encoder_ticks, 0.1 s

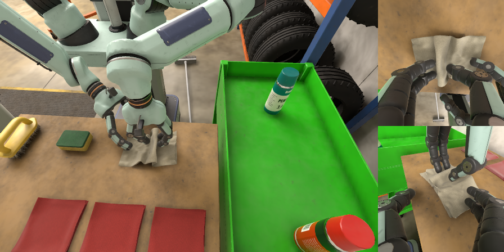R joints -18 61 12 122 -2 -44 68, 514 223 829, 39 73 -56, 88 -47 1, 120, tips 0 -73 177, 15 70 178, -15 71 178. L joints 52 62 72 109 129 -97 -1, 562 282 849, 0 0 -100, 14 -99 0, 23, tips 0 23 176, 15 -22 178, -15 -22 178. Torso joints 491. Camera 872 433 1345, -60 -6 -80, -8 100 -2
1848,2748,2190,3433,2023,1551,2820,120,0,-73,177,15,70,178,-15,71,178,2640,2756,2869,3284,3513,941,2032,23,0,23,176,15,-22,178,-15,-22,178,491

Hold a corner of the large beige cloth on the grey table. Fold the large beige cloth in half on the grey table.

1857,2748,2191,3434,2013,1553,2822,120,0,-72,176,15,70,178,-15,71,178,2642,2741,2884,3278,3539,928,2028,23,0,24,176,15,-22,177,-15,-21,178,491
